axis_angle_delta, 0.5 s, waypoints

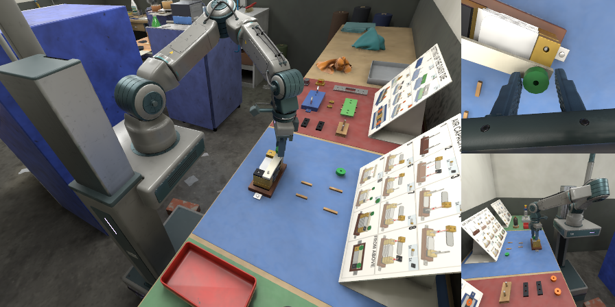R 208 -395 100, 0 -1 -100, 92 38 0, 39. Base. Camera -372 -514 588, 67 35 -66, 42 -90 -5

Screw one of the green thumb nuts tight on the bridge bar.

position: -0.1 0.0 -0.1; rotation: 0.00 0.01 1.00 62.1
base: 0.0 0.0 0.0
